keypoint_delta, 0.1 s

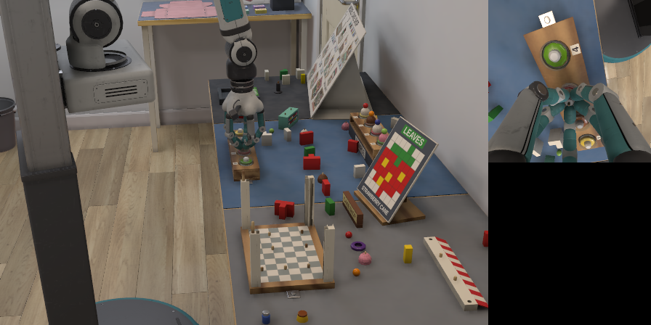R -18 694 1621, 1 100 0, -40 0 92, 12, tips 0 -14 144, 14 -5 145, 8 11 145, -8 12 144, -15 -4 145. Base. Camera 756, -1 42 91, 100 3 0

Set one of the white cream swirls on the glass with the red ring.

R499514499493499512503499489t500500500i496501498m498497498r502497499l504501498 B500500500
